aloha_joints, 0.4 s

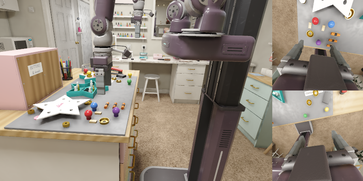R joints 42 6 16 121 0 37 -42, 282 -389 329, 0 0 -100, 0 -100 0, 94. L joints -6 29 36 103 0 11 6, 380 155 145, 0 0 -100, 0 -100 0, 94. Torso joints 870. Base. Camera 227 734 348, 5 -94 -35, -100 -6 2
[-0.109, 0.507, 0.635, 1.803, 0.000, 0.197, 0.109, 1.00, 0.734, 0.108, 0.276, 2.106, 0.000, 0.651, -0.734, 1.00, 0.870, 0.000, 0.000, 0.000]

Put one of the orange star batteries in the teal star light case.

[-0.110, 0.509, 0.634, 1.800, 0.000, 0.199, 0.110, 1.00, 0.734, 0.112, 0.276, 2.103, -0.001, 0.651, -0.734, 1.00, 0.870, 0.000, 0.000, 0.000]
